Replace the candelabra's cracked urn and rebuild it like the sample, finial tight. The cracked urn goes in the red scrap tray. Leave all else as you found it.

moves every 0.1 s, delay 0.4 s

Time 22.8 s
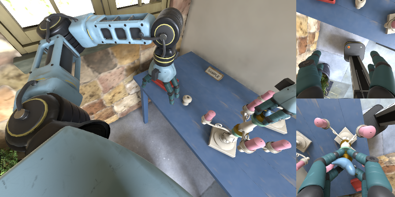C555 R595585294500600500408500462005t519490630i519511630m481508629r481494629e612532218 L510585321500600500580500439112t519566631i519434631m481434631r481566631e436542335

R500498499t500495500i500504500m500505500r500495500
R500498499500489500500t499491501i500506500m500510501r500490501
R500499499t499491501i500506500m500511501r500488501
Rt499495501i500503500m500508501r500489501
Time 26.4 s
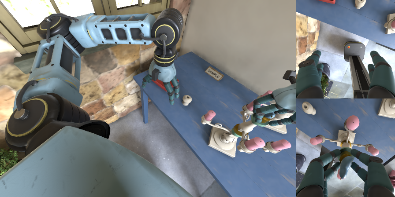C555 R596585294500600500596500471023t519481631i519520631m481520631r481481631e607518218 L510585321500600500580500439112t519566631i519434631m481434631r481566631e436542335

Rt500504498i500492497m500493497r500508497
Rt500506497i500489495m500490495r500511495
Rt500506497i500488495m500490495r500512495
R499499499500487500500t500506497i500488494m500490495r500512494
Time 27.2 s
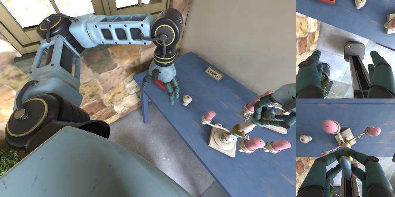C555 R596585294500600500556500417005t519491630i519512630m481510629r481490630e605515219 L510585321500600500580500439112t519566631i519434631m481434631r481566631e436542335

R499498499500424500500t499508496i500483492m500486494r500515493e506511500
R499498499500424500500r500514493
R499498499500424500500i500485493
R499498499500424500500t499507497i500487494m500488494r500513494e505511501
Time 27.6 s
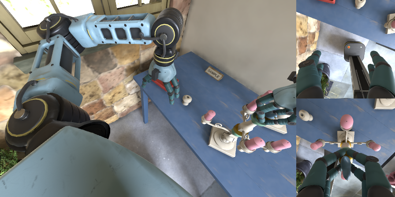C554 R596585294500600500594500465002t519493629i519510630m481509629r481493629e606518219 L510585321500600500580500439112t519566631i519434631m481434631r481566631e436541335

R499498499500424500500i500488495m500489495
R498498499500424500500t499506498m500490495r500512495e503508501
R498498499500424500500i500489495r500511495
R498498499500424500500t499505498m500491496r500510495
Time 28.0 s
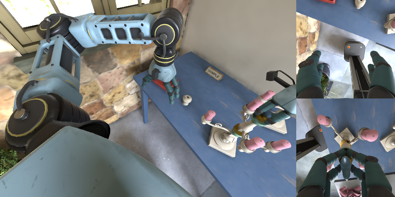C555 R596585294500600500587500549000t519493629i519509629m481508629r481493629e608522218 L510585321500600500580500439112t519566631i519434631m481434631r481566631e436542335

R498498499500424500500t499504498i500491496m500492497r500509496e503509502
R498498499500424500500t499503499i500493497m500494498r500507497
R498498499500424499500t499502499i500494498m500495498r500506498e502507502
R498498499500424499500i500495498m500496498r500505498
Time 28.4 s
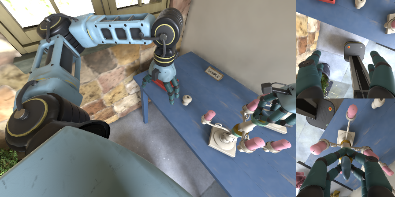C555 R596585294500600500520500598000t519493629i519509630m481508629r481493630e610525218 L510585321500600500580500439112t519566631i519434631m481434631r481566631e436542335

R498498499500424499500t499502500i500495499m500497499e501505502
R498498499500424500500t499501500i500496499m500498499r500504498
R498498499500424500500
R498499499500423500500i500497499m500499500r500503499e501506503
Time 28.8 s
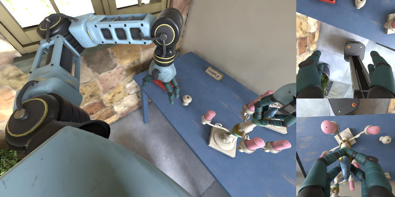C555 R596585293500600500447500585001t519492630i519510630m481508630r481492630e611528218 L510585321500600500580500439112t519566631i519434631m481434631r481566631e436542335

R499499499500423499500t499501500i500498499r500503499
R499499499500424499500i500499500m500501500r500502500
R499499499500424499500t499500500e501506502
R499499499500424500500t499499500i500500499m500502500r500501500
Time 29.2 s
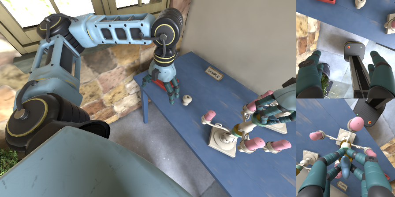C555 R596585294500600500400500504002t519492630i519510630m481508630r481491630e612530218 L510585321500600500580500439112t519566631i519434631m481434631r481566631e436542335

R499499499500424500500t499495501i500504500m500505501r500496500
R498499499500437500500t499490500i500508500m500509501r500491500e501505501
R499499499500460500500t500490500i500508500m500510500r500490500
R499499499500481499500t500491500i500507500m500509500r500492500
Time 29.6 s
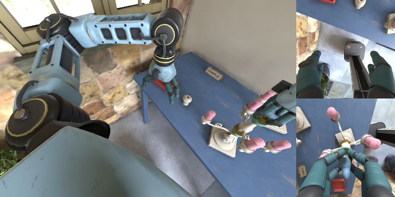C555 R596585294500600500425500434003t519492631i519511631m481509630r481491631e612533219 L510585321500600500580500439112t519566631i519434631m481434631r481566631e436542335

Rt500496500i500504500m500504500
Rt500499500r500498500
hold
hold
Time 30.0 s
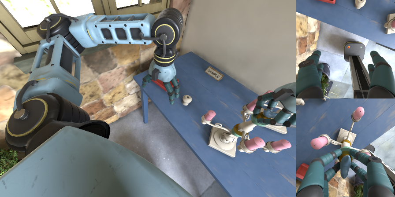C555 R596585294500600500491500400020t519482631i519518631m481518631r481483631e613534219 L510585321500600500580500439112t519566631i519434631m481434631r481566631e436542335

hold
R499500499500524501500
R499500499500548501500i500499500e499497500
R499500499500567501500
R500499499500574500500
R499499498500575500500e498493500
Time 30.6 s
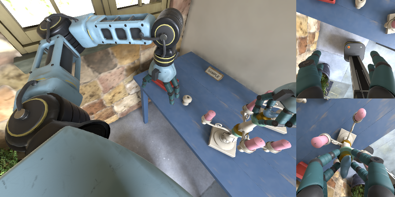C555 R596585294501600500494500400025t519479631i519521631m481521631r481480631e613534219 L510585321500600500580500439112t519566631i519434631m481434631r481566631e436542335

R499499498500576500500
R499500498500576500500
R500500499500576500500e498494501
R500500499500576501500
